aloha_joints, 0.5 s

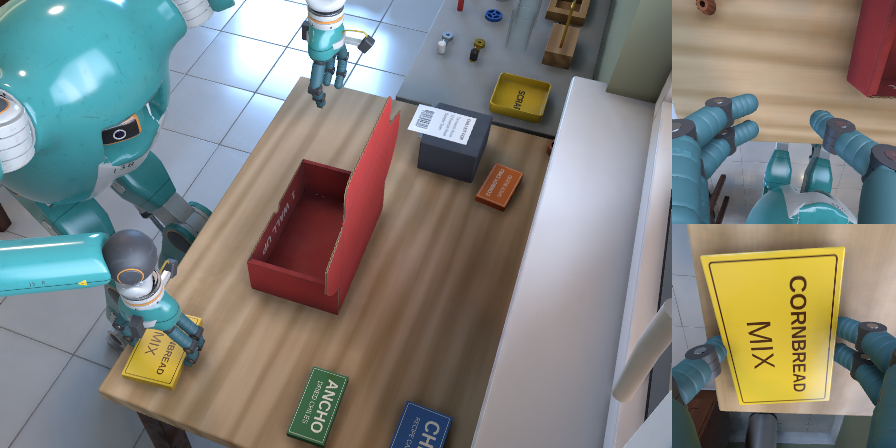R joints 127 93 -92 112 102 -82 27, 489 -317 16, 1 -1 -100, 95 31 1, 79, tips 0 -52 145, 12 44 146, -12 45 147. L joints 130 76 -64 109 -67 106 -11, 464 193 161, 0 0 -100, 20 -98 0, 40, tips 0 29 146, 12 -28 147, -12 -28 147. Torso joints 301. Base. Camera 1011 -631 1000, -34 53 -78, 84 54 0
[2.270, 1.320, -1.120, 1.899, -1.172, 1.851, -0.197, 0.32, 0.000, 0.029, 0.146, 0.012, -0.028, 0.147, -0.012, -0.028, 0.147, 2.214, 1.622, -1.601, 1.962, 1.779, -1.431, 0.479, 0.63, 0.000, -0.052, 0.145, 0.012, 0.044, 0.146, -0.012, 0.045, 0.147, 0.301, 0.000, 0.000, 0.000]

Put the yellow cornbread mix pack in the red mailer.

[2.268, 1.320, -1.121, 1.898, -1.173, 1.850, -0.198, 0.32, 0.000, 0.029, 0.146, 0.012, -0.028, 0.147, -0.012, -0.028, 0.147, 2.391, 1.547, -1.505, 1.810, 1.919, -1.680, 0.480, 0.51, 0.000, -0.039, 0.145, 0.012, 0.033, 0.145, -0.012, 0.034, 0.147, 0.301, 0.000, 0.000, 0.000]
